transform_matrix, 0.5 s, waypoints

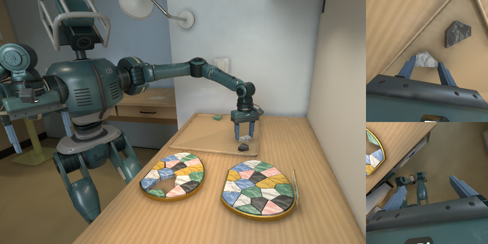R 340 -257 229, 0 0 -100, 0 -100 0, 110. L 516 452 28, -1 0 -100, -52 -85 0, 57. Base. Camera 980 -355 444, -68 64 -35, 70 71 -7
right matrix: 1.000 0.000 -0.001 0.340 0.000 -1.000 0.000 -0.257 -0.001 0.000 -1.000 0.229; gripper: 0.110
left matrix: 0.855 -0.519 -0.007 0.516 -0.519 -0.855 0.003 0.452 -0.007 0.001 -1.000 0.028; gripper: 0.057
base: 0.000 0.000 0.000

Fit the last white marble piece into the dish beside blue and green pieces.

right matrix: 1.000 0.000 0.000 0.340 0.000 -1.000 -0.002 -0.257 0.000 0.002 -1.000 0.229
left matrix: 0.854 -0.521 0.008 0.513 -0.521 -0.854 0.007 0.415 0.004 -0.010 -1.000 0.065; gripper: 0.054
